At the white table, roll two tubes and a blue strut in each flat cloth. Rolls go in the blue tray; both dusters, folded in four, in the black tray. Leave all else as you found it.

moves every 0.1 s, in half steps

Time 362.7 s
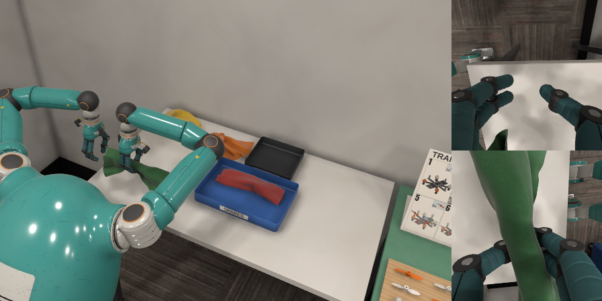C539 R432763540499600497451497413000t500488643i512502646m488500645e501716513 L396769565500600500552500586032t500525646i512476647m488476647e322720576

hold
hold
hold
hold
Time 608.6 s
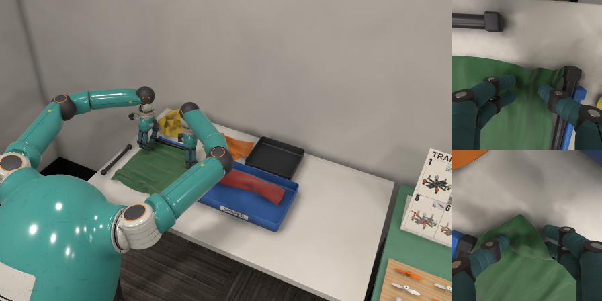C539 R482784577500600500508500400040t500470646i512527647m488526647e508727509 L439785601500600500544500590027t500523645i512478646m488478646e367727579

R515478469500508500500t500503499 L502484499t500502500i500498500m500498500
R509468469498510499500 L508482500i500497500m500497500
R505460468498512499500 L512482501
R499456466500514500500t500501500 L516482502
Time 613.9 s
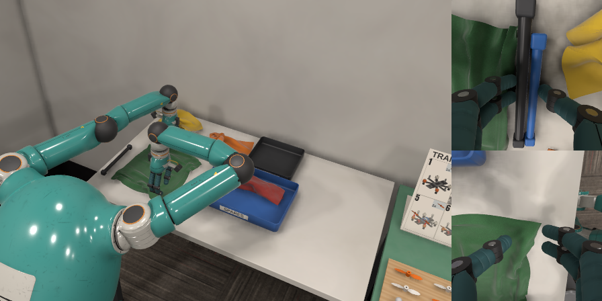C539 R459771526500600499456499410036t500473645i512527647m488526647e522712486 L461787608500600501544499590024t500522646i512481647m488480647e408732555

Li500507498
Li500507498
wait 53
L500492500
L499482498500502500500
L499474496498502501500e475488522
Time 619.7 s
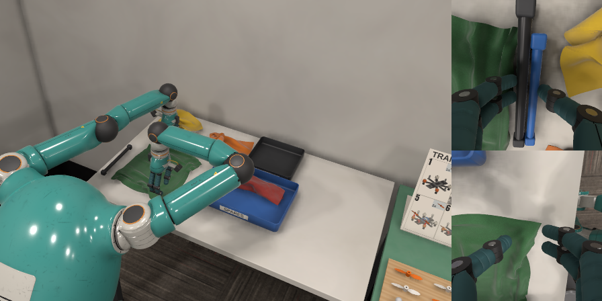C539 R459771526500600499456499410036t500473645i512527647m488526647e522712486 L460785608500600501544499590024t500522646i512481647m488480647e409731554

L498472491e453490547
L493476490
L495480482
L493484479
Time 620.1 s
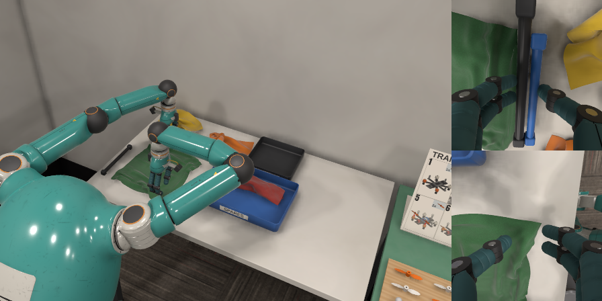C539 R459771526500600499456499410036t500473645i512527647m488526647e522712486 L460780606499600500544500590024t500522646i512481647m488480647e398729564

L493488481
L494492490
L497498495
L501500498
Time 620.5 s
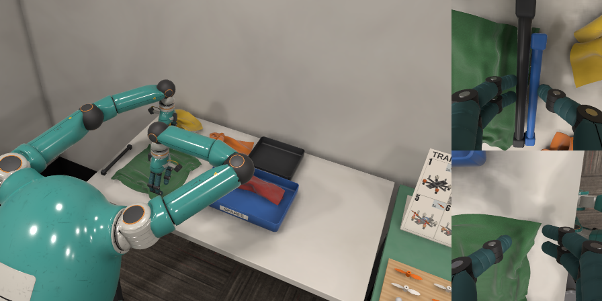C539 R459771526500600499456499410036t500473645i512527647m488526647e522712486 L459779603500600499544501590024t500522646i512481647m488480647e394728567

hold
hold
hold
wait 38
L498498487
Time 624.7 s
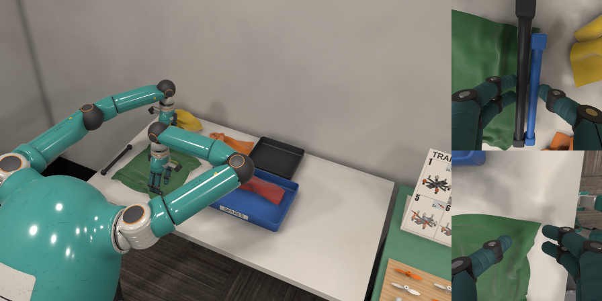C539 R459771526500600499456499410036t500473645i512527647m488526647e522712486 L459779603500600499544501590024t500522646i512481647m488480647e394728567

L493496473
R500500500 L489494466502502501500
L489494459
L488496453500502500500
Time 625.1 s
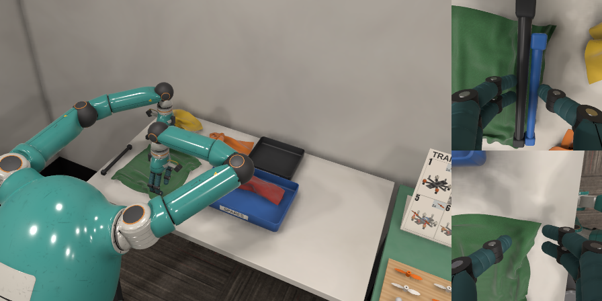C539 R459771526500600499456499410036t500473645i512527647m488526647e522712486 L457778596500600500545500589024t500522646i512481647m488480647e387728572

L487498451
L486498448498502499500
L485498444500502500500
L485500442500504500500
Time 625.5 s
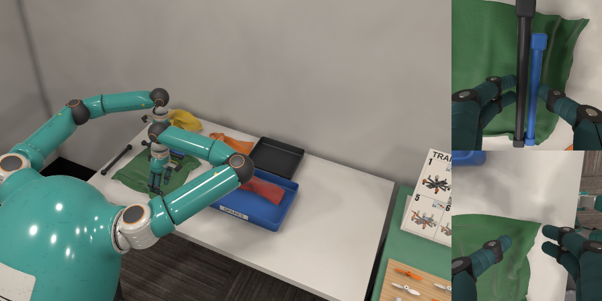C539 R459771526500600499456499410036t500473645i512527647m488526647e522712486 L454777585500600501546499589024t500522646i512481647m488480647e380728575

L484502439
L484504439498502499500
L484506439500504500500
L485510444
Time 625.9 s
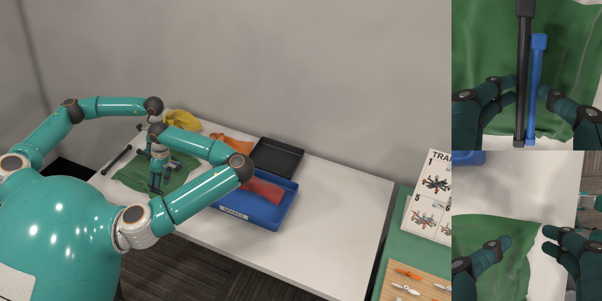C539 R459771526500600499456499410036t500473645i512527647m488526647e522712486 L450778571500600501549499587024t500522646i512481647m488480647e376729577

L486512452498502501500
L490516464498502501500
L493520475
L494528484
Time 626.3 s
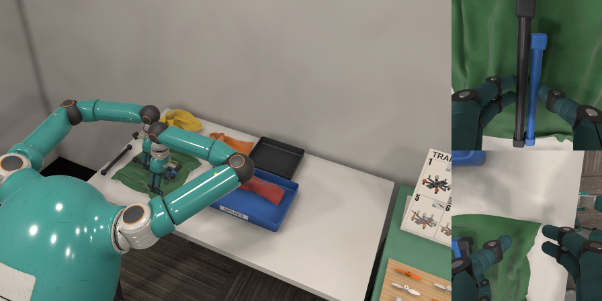C539 R459771526500600499456499410036t500473645i512527647m488526647e522712486 L448781564500600500550500587024t500522646i512481647m488480647e374731577

L497530489
L499520496
hold
L500500500
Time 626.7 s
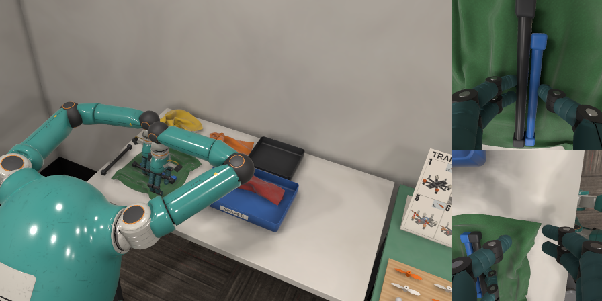C539 R459771526500600499456499410036t500473645i512527647m488526647e522712486 L447786562500600500550500587024t500522646i512481647m488480647e374733578

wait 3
L500500500
L500502500
L500504500
L500504500
L500504500
